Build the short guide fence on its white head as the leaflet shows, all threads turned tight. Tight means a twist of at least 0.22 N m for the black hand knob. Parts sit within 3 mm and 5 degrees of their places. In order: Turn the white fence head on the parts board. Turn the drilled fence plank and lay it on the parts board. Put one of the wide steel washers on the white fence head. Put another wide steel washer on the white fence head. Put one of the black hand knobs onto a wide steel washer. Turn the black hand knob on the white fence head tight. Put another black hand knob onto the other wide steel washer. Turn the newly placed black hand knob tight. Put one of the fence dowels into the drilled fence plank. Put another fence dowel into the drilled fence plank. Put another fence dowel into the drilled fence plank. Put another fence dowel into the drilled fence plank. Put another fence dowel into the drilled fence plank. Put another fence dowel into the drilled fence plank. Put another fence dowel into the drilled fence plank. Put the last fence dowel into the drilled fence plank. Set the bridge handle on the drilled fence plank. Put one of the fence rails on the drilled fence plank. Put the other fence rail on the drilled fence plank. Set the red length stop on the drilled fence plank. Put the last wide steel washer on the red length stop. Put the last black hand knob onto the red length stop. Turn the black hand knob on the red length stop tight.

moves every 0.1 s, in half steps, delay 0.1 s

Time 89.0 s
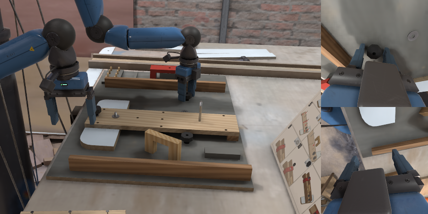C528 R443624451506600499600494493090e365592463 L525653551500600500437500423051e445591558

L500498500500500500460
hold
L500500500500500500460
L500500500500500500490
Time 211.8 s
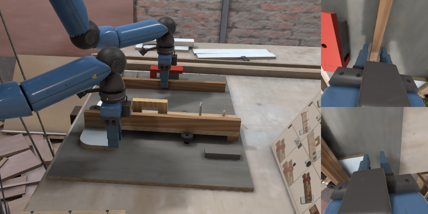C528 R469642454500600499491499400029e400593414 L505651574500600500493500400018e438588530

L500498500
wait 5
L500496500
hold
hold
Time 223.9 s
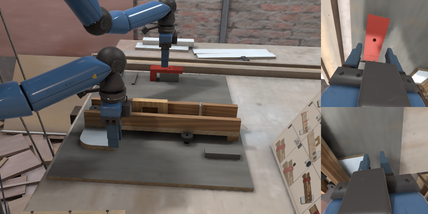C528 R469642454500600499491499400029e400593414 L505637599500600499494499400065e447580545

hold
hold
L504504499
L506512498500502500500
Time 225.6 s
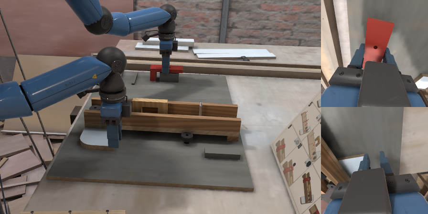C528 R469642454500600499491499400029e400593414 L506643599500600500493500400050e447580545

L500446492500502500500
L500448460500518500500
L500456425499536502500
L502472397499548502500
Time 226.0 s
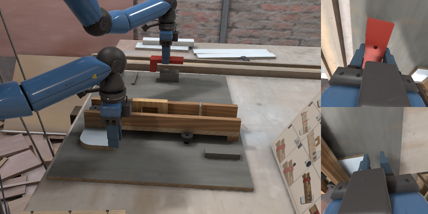C528 R469642454500600499491499400029e400593414 L506632593501600500483501401050e445583540

L502486382500556500500
L502492376500558500500
L502492376498558501500
L500494379498558501500
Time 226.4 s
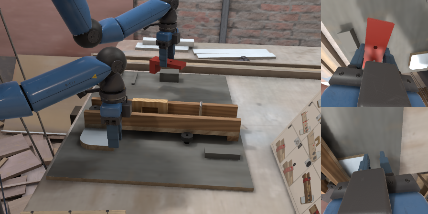C528 R469642453500600499491499400029e400593414 L507628567500600501444501417050e438589527

L500494379498558501500
L502494378498558501500
L504492377500558500500
L502494376499558498500
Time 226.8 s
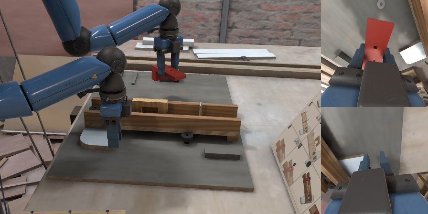C528 R469642454500600499491499400029e400593415 L507626540500600500414500449050e433591518

L502496376499558498500
L503498380499558498500
L501502389500554500500
L501502414498542501500
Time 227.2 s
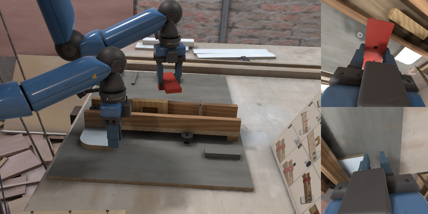C528 R469642454500600499491499400029e400593414 L507626511502600501400502495050e430592512

L501502441498528501500
L501502470498514501500
L501500491
hold
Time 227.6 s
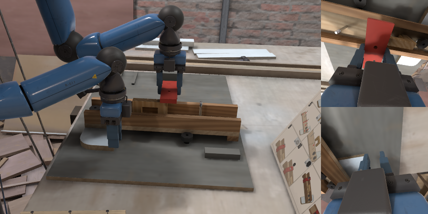C528 R469642454500600499491499400029e400593414 L507626503501600500400501508050e431592510

hold
L532500496
L569500492
L587500490501500502500
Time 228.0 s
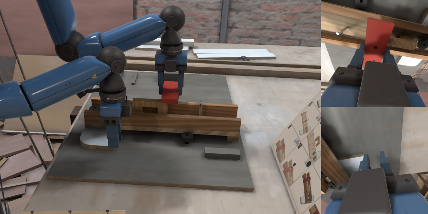C528 R469641454500600499491499400029e400593414 L514626502501600500400501508050e438590509

L589500489
L577504491
L555506494
L528506496
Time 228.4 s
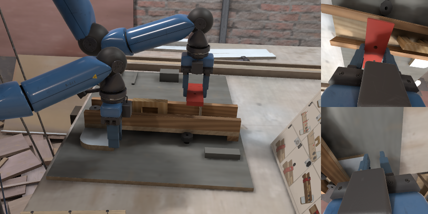C528 R469642454500600499491499400029e400593414 L530628500499600500400499508050e453583508

L507506496
L499506498500502500500
L498506501
L500508500
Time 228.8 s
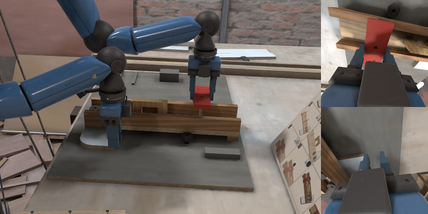C528 R469641454500600499491499400029e400593414 L532629499500600500400500509050e454583508

L500508500
hold
L500500500
hold
hold
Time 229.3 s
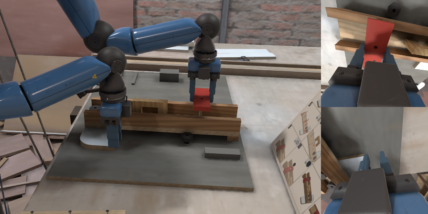C528 R469642454500600499491499400029e400593414 L532631499500600500400500509050e454583508

L500512500
L500526500
L500528500
L500520500
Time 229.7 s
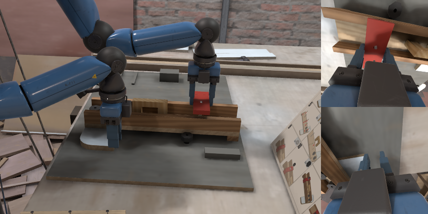C528 R469642454500600499491499400029e400593414 L532635499500600500400500509050e453583508

L500512500
L500506500502500499512
L500502500
hold
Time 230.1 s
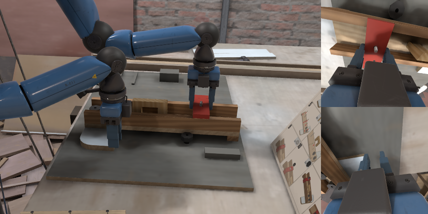C528 R469642454500600499491499400029e400593414 L532637499500600500400500509057e453583507

hold
L500498500
L500484500
L497466505500496500492
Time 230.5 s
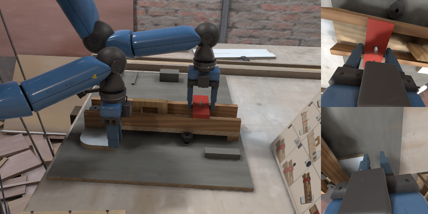C528 R469642454500600499491499400029e400593414 L532636499500600500400500509062e453583507

L486456529500476500500
L475458560500452500478
L464484586498430501500
L460520600498418501471
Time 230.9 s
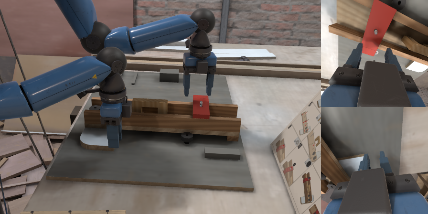C528 R469642453500600500491500400029e400593414 L527628511500600500403500475049e449585512

L462562589500428500500
L472590567502446499496
L483584539502466501500
L493560517500484500500
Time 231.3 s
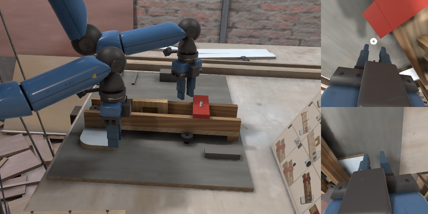C528 R469641454500600499491499400029e400593414 L521644527500600500423500437031e442588516

L498532507
hold
L500498500502500499500
hold
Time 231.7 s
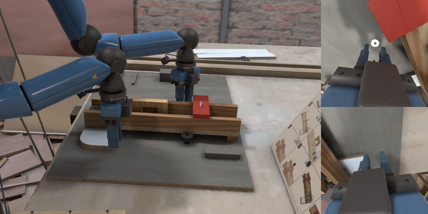C528 R469642454500600499491499400029e400593414 L521648528500600500424500435031e442588516

hold
L499524498
L499546498
L499536498
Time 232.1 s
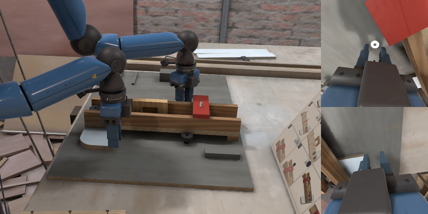C528 R469642454500600499491499400029e400593414 L521654527500600500424500435031e442588516

L502514499
hold
hold
hold
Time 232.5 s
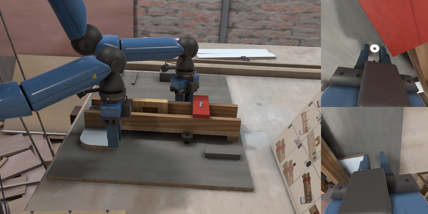C528 R469642454500600499491499400029e400593414 L521655527500600500424500435031e442588516

hold
hold
L500500500500500500469
hold
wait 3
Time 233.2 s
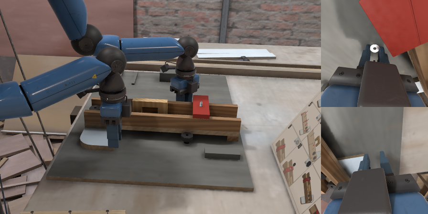C528 R469642454500600499491499400029e400593414 L521655527500600500424500435023e442588516

hold
L498492501
L498480501
L501458496
L503436491
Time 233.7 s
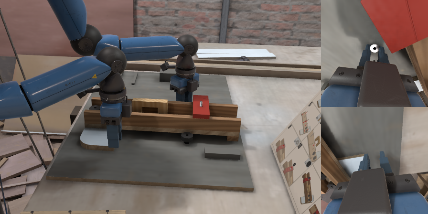C528 R469642454500600499491499400029e400593414 L521652527500600500424500435023e442588516

L508418479
L514406462
L522412443499498502500
L530432422
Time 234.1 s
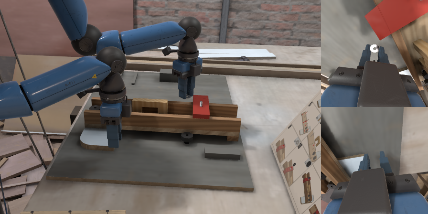C528 R469642454500600499491499400029e400593414 L523633521501600500424501435023e445587514

L536456405500498500500
L538478398
L532494413498498501500
L523500439
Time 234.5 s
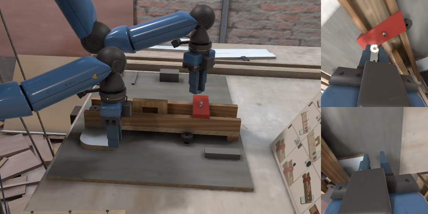C528 R469642454500600499491499400029e400593414 L531625500500600501425500434023e454583507

L514502464499498498500
L506502486
L501500498
hold
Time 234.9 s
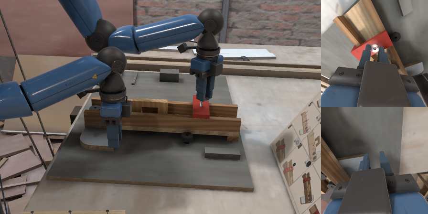C528 R469642454500600499491499400029e400593414 L533626494500600500426500433023e456582505

hold
L489504512
L479510521
L484512515
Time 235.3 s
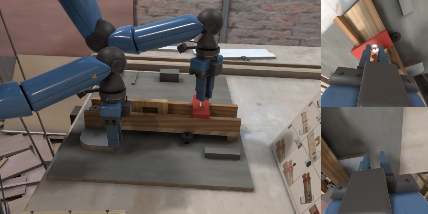C528 R469642453500600499491499400029e400593414 L532627495500600500426500433023e453583506

L495512506
L501510502
L500508500
L500508500
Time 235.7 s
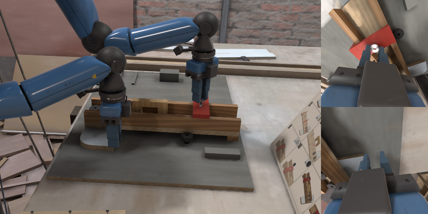C528 R469641454500600499491499400029e400593414 L531629497500600500426500433023e452584507

L500508500
L498506501
hold
hold
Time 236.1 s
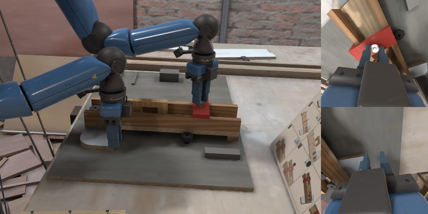C528 R469642454500600499491499400029e400593414 L531631497500600500426500433023e452584507

hold
L500506500
L500514500
L500512500
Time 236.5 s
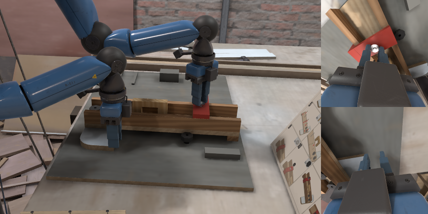C528 R469642454500600499491499400029e400593414 L531632497500600500426500433023e452584507

L500506500500500500510
L500502500500500500509
hold
hold
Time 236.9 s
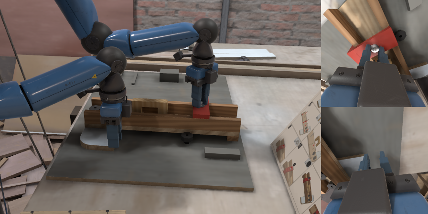C528 R469642454500600499491499400029e400593414 L531633497500600500426500433033e452584507

L500496500
L498482501
L498466499500496500500
L496460493500474500500
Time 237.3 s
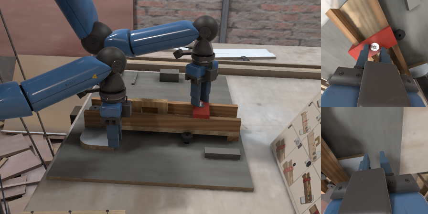C528 R469642454500600499491499400029e400593414 L530629497500600500427500432032e452584507

L493464483500448500504
L489478476500426500500
L485492473498410501506
L483500472498404501500
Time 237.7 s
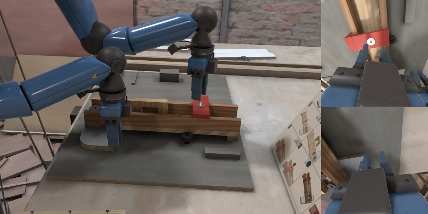C528 R469642454500600499491499400029e400593414 L528624492500600500472500404038e451584505

L485502471500404500500
L485506471500404500500
L485508471498404501504
L485510471498404501500
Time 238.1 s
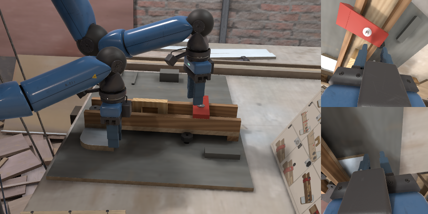C528 R469642454500600499491499400029e400593414 L525625485500600500544500410042e449585503

L485512471500404500500
L485512471500404500500
L485512473500410500503
L488508481500430500500
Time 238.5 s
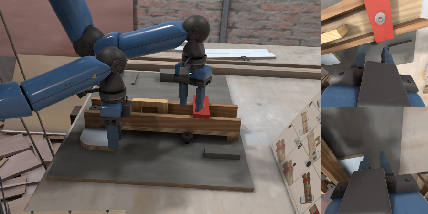C528 R469642454500600499491499400029e400593414 L521628479500600500593500462045e446586501

L492506488500452500500
L496502493498476501500
hold
L500500500500500500500
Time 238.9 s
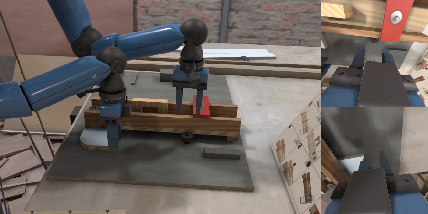C528 R469642454500600499491499400029e400593414 L520629477500600500599500483045e446586501

hold
L500506500
L500536500
L499566498
L499574498
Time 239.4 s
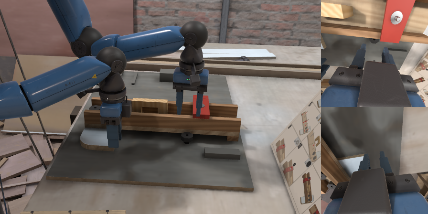C528 R469642454500600499491499400029e400593414 L520635477499600500599501483045e445587501

L500568500
L500560500
L500550500
L500528500
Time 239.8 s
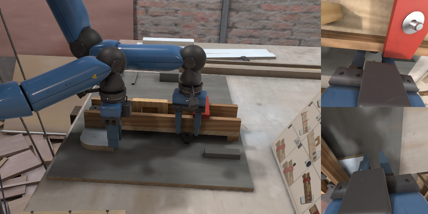C528 R469642454500600499491499400029e400593414 L520650477499600500599501483045e445587501

L500506500499500498460
L500498500499500498460
L500498500500500500460
L500500500500500500460
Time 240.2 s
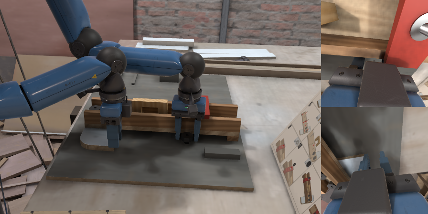C528 R469642454500600499491499400029e400593414 L520652477500600500599500483037e444587501

L500496500
L500478500
L500456500
L500440500
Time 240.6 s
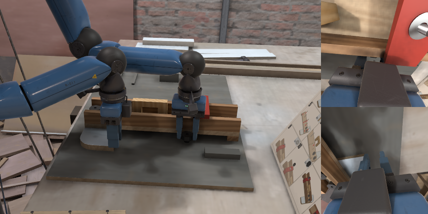C528 R469642454500600499491499400029e400593414 L521648477500600500599500483037e444587501

L498434501
L498426499
L501422502501494502500
L506430521501474502500
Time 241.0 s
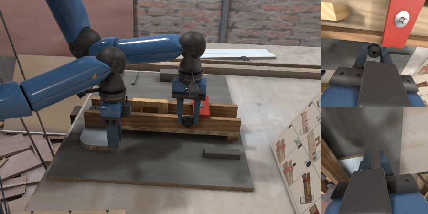C528 R469642454500600499491499400029e400593414 L520631477500600500599500485037e445586501

L513444542500450500500
L516464558500432500500
L518478566500422500500
L518492566500422500500
